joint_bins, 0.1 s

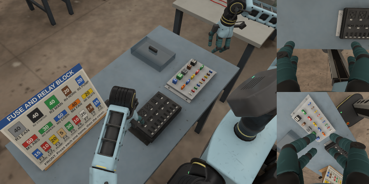R joints 19 116 11 115 -52 100 67, 337 -351 307, 6 6 -100, -78 63 -1, 27, tips 19 -21 131, 19 22 131, -19 22 131, -19 -22 131. L joints 121 57 -92 117 -64 103 -28, 379 202 254, 0 0 -100, 0 -100 0, 112, tips 19 66 131, 19 -66 131, -19 -66 131, -19 66 131. Torso joints 696. Base. Camera 96 441 1026, 39 -42 -82, -75 -66 -2

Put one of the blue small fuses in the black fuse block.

147 125 99 132 122 121 112 62 128 128 128 128 128 128 128 128 128 128 128 128 128 128 128 128 128 128 128 255 128 128 128 128 128 128 128 128 128 128 128 128 128 128 128 128
